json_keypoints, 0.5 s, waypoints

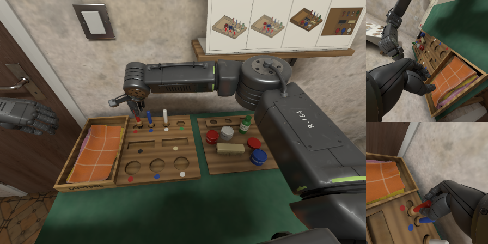R 572 79 925, -1 -1 -100, 92 38 -1, 8, tips 12 26 104, 18 48 105, 3 46 105, -11 42 102, -23 44 92. L 455 300 1001, 28 -2 -96, 9 100 1, 19, tips 16 -28 105, 18 -60 105, 3 -60 105, -10 -61 102, -23 -62 92. Base. Head -12 46. Camera 133 -14 1298, 68 -14 -72, -20 -98 0
{"right": {"points": [573.0, 79.6, 1044.6, 559.0, 73.5, 924.7, 585.3, 84.4, 924.5], "thumb": [12.1, 26.2, 103.9], "index": [17.7, 47.9, 105.2], "middle": [2.9, 46.4, 105.2], "ring": [-10.6, 41.7, 102.2], "little": [-23.3, 43.6, 92.1]}, "left": {"points": [421.7, 302.4, 1116.3, 457.0, 319.4, 1001.2, 453.5, 280.6, 1001.0], "thumb": [15.7, -28.3, 104.9], "index": [17.9, -59.8, 105.4], "middle": [3.3, -59.9, 105.1], "ring": [-10.4, -60.6, 101.9], "little": [-23.0, -62.1, 92.0]}, "base": [0.0, 0.0, 0.000], "head": [-0.202, 0.801]}

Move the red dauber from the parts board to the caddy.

{"right": {"points": [591.6, 98.3, 1037.0, 582.7, 94.2, 917.0, 600.9, 102.5, 917.0], "thumb": [13.9, 35.2, 101.4], "index": [17.3, 39.7, 102.6], "middle": [3.3, 42.3, 103.4], "ring": [-10.6, 41.6, 102.2], "little": [-23.2, 43.6, 92.1]}, "left": {"points": [421.8, 302.3, 1116.2, 457.0, 319.0, 1001.1, 453.5, 280.8, 1000.9], "thumb": [15.8, -28.3, 104.9], "index": [17.7, -59.6, 105.6], "middle": [3.3, -59.7, 105.3], "little": [-23.0, -62.2, 92.0]}, "base": [0.2, 0.0, 0.000]}
